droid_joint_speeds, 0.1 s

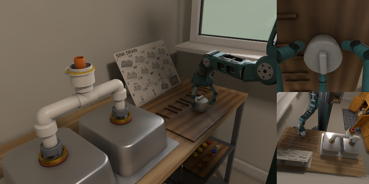R joints -18 1 89 -10 -51 -164, 436 103 48, 0 0 -100, -99 -11 0, 85, tips 0 -51 152, 44 25 152, -44 25 152. Torso joints 761. Base. Camera -461 506 553, 90 -10 -43, -13 -99 -4

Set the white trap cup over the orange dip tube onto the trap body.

[0.00, 0.00, -0.02, 0.00, 0.02, 0.00, 0.42, 0.000, 0.000, 0.000, 0.000, 0.000, 0.000, 0.000, 0.000, 0.000, 0.000, 0.000, 0.000, 0.00]
